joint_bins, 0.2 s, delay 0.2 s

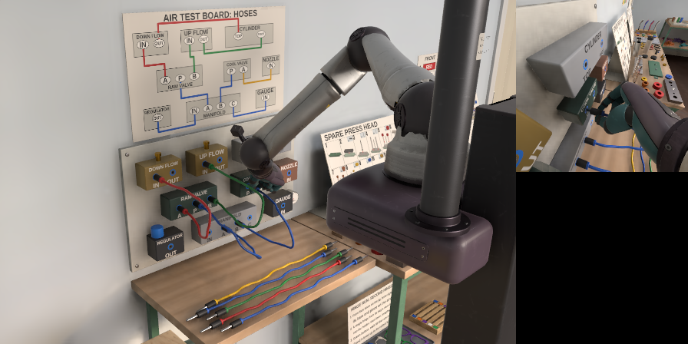R joints 34 79 48 97 50 -75 4, 621 -94 1050, 58 0 -81, -1 -100 0, 0, tips 14 36 124, 16 59 125, 7 44 65, -10 41 58, -21 40 53. Torso joints 965. Base. Camera -405 790 1604, 71 -61 -35, -66 -76 0

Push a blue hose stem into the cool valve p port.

127 128 128 126 129 129 126 0 128 128 128 128 128 128 128 129 128 128 129 128 128 129 127 128 128 128 128
